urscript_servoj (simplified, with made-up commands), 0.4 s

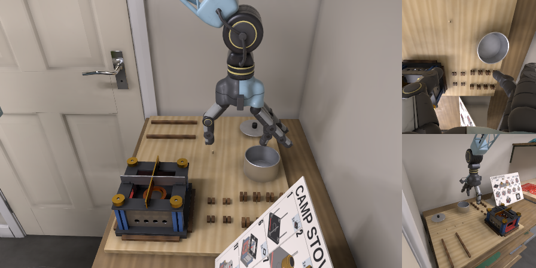R joints -32 48 -31 92 30 49 -2, 777 142 167, 1 -1 -100, 99 -16 1, 115, tips 0 -72 176, 30 121 160, 0 66 178, -30 122 160. Torso joints 590. Base. Camera 646 -483 634, 5 81 -58, 100 -7 -2
servoj([-0.5666, 0.8340, -0.5456, 1.6038, 0.5250, 0.8471, -0.0268])
rq_move(62)
set_thumb([0.000, -0.072, 0.176])
set_index([0.030, 0.121, 0.160])
set_middle([0.000, 0.066, 0.178])
set_ring([-0.030, 0.122, 0.160])
set_torso([0.590])
set_base([0.000, 0.000, 0.0000])

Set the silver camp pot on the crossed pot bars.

servoj([-0.5110, 0.9953, -0.5154, 1.3265, 0.5303, 0.9420, 0.0513])
rq_move(63)
set_thumb([0.000, -0.070, 0.175])
set_index([0.030, 0.124, 0.158])
set_middle([0.000, 0.068, 0.178])
set_ring([-0.030, 0.124, 0.157])
set_base([0.000, 0.000, -0.0001])
